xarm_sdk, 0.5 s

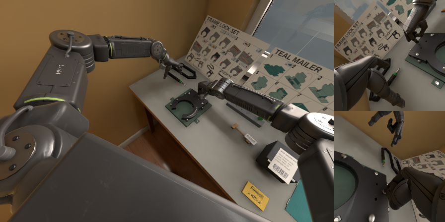R 613 43 831, 10 8 -99, 77 63 12, 0, tips 18 37 68, 15 39 104, 5 37 62, -9 33 56, -19 32 50. L 633 221 892, 0 0 -100, -76 65 0, 81, tips 13 11 103, 20 -89 104, 6 -90 105, -9 -33 55, -18 -33 50. Base. Camera 119 29 1368, 49 22 -84, 40 -91 0
right.set_servo_cartesian([613.0, 43.3, 831.0, 172.8, 0.0, 129.5])
right.set_gripper_position(0)
right.move_thumb(18.0, 36.8, 67.6)
right.move_index(14.8, 38.8, 104.0)
right.move_middle(5.1, 36.6, 62.4)
right.move_ring(-8.7, 33.4, 55.7)
right.move_little(-19.1, 32.3, 50.1)
left.set_servo_cartesian([633.0, 221.1, 892.3, 179.9, 0.0, -130.2])
left.set_gripper_position(850)
left.move_thumb(13.1, 10.9, 102.9)
left.move_index(19.9, -89.3, 104.1)
left.move_middle(5.7, -90.0, 105.5)
left.move_ring(-8.7, -33.4, 55.4)
left.move_little(-18.0, -32.6, 49.7)
base.move(0.0, 0.0, 0.0)

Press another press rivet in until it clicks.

right.set_servo_cartesian([612.0, 42.8, 812.5, 172.9, 0.0, 129.5])
right.move_thumb(18.0, 36.9, 67.6)
right.move_index(13.8, 38.7, 104.0)
right.move_middle(5.2, 36.6, 62.3)
right.move_ring(-8.5, 33.1, 56.1)
right.move_little(-19.1, 32.3, 50.0)
left.set_servo_cartesian([632.4, 220.9, 892.5, 179.9, 0.0, -130.2])
left.move_thumb(12.2, 11.1, 102.8)
left.move_index(19.9, -89.5, 104.1)
left.move_middle(5.6, -89.8, 104.7)
left.move_ring(-8.8, -33.3, 55.3)
left.move_little(-17.7, -32.7, 49.7)
base.move(0.1, 0.1, 0.0)
